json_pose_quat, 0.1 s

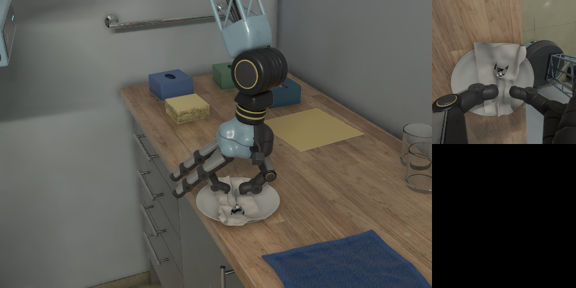R 589 -298 51, -16 9 -98, -98 12 17, 18, tips 0 -22 158, 30 124 157, 0 19 160, -30 125 157. Camera 293 -1194 638, 25 86 -45, 96 -29 -2
{"arm": {"position": [0.589, -0.298, 0.051], "rotation": [0.032, 0.657, -0.748, -0.086], "gripper": 0.018, "thumb": [0.000, -0.022, 0.158], "index": [0.030, 0.124, 0.157], "middle": [0.000, 0.019, 0.160], "ring": [-0.030, 0.125, 0.157]}}

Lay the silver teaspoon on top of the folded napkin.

{"arm": {"position": [0.588, -0.291, 0.080], "gripper": 0.029, "thumb": [0.000, -0.028, 0.158], "middle": [0.000, 0.026, 0.160], "ring": [-0.030, 0.124, 0.157]}}
